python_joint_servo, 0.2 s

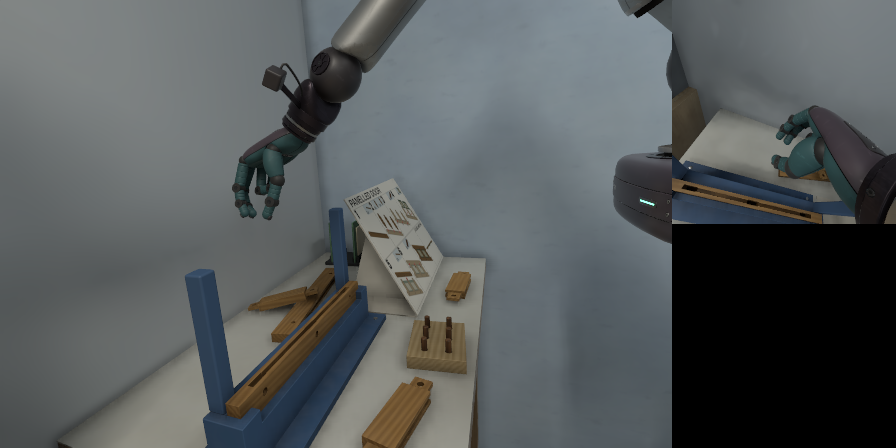R joints -6 36 0 97 29 5 -9, 655 93 291, 10 24 -97, 99 -14 6, 24, tips 15 27 125, 24 67 126, 6 67 126, -10 41 66, -21 39 60. Torso joints 820. Base. Camera 314 571 377, 39 -90 -21, -92 -38 -9
arm.servo_j([-0.103, 0.625, -0.008, 1.694, 0.498, 0.084, -0.161])
arm.gripper.move(0.024)
arm.move_thumb(0.015, 0.027, 0.125)
arm.move_index(0.024, 0.067, 0.126)
arm.move_middle(0.006, 0.067, 0.126)
arm.move_ring(-0.010, 0.041, 0.066)
arm.move_little(-0.021, 0.039, 0.060)
torso.move(0.820)
base.move(0.000, 0.000, 0.000)

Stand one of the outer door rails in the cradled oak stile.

arm.servo_j([-0.019, 0.732, 0.055, 1.739, 0.549, -0.194, -0.136])
arm.gripper.move(0.053)
arm.move_thumb(0.015, 0.010, 0.125)
arm.move_index(0.024, 0.083, 0.126)
arm.move_middle(0.006, 0.084, 0.126)
